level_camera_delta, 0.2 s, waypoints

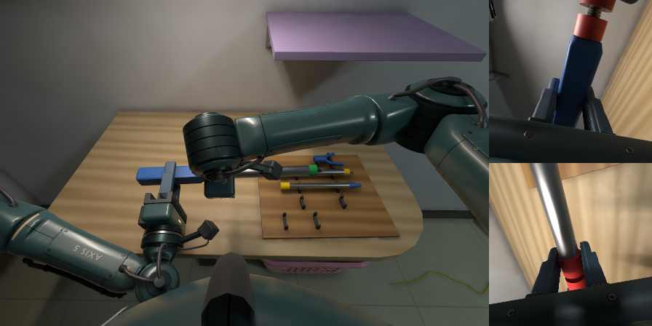R -43 354 312, -2 85 53, 3 53 -85, 26. L -149 349 312, -6 -17 98, 1 99 17, 29. Base. Head -3 46. Camera 528, 0 72 70, 100 0 0

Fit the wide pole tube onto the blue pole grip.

R498500499482500500474 L502500500500500500471 B500500500
